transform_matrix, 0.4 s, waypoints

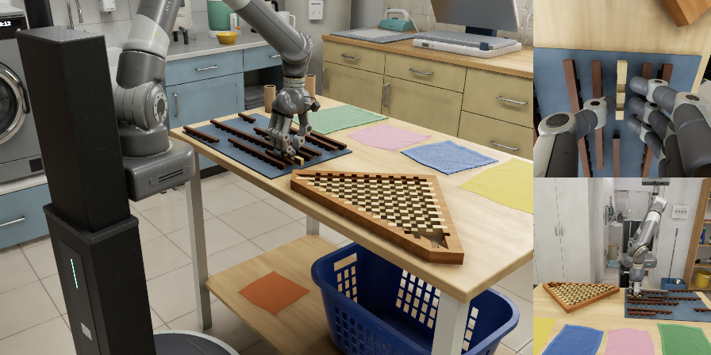R 504 -87 53, -7 1 -100, -99 15 7, 15, tips 0 -20 176, 30 18 178, 0 18 178, -30 18 178. Base. Camera -572 -1050 612, 65 64 -42, 70 -72 -2
matrix: -0.152 -0.986 -0.068 0.504 -0.988 0.151 0.011 -0.087 -0.001 0.069 -0.998 0.053; gripper: 0.015; thumb: 0.000 -0.020 0.176; index: 0.030 0.018 0.178; middle: 0.000 0.018 0.178; ring: -0.030 0.018 0.178
base: 0.000 0.000 0.000

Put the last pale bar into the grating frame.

matrix: -0.151 -0.986 -0.067 0.504 -0.989 0.151 0.011 -0.087 0.000 0.068 -0.998 0.039; index: 0.030 0.019 0.178
